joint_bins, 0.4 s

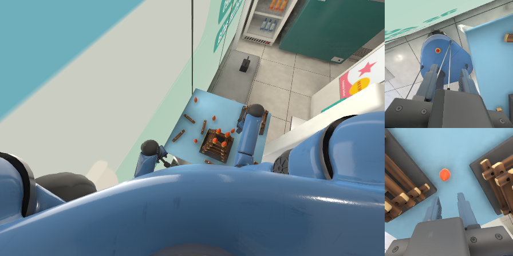R joints 24 -2 109 0 -108 -60, 392 -354 96, 0 0 -100, 59 -81 0, 33. L joints -17 -26 128 0 -102 47, 265 161 84, 0 0 -100, 50 -86 0, 42. Torso joints 756. Base. Camera 90 -7 860, 41 -5 -91, -11 -99 0

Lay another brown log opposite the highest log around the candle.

128 128 128 128 128 128 89 127 128 128 128 128 129 114 128 129 128 115
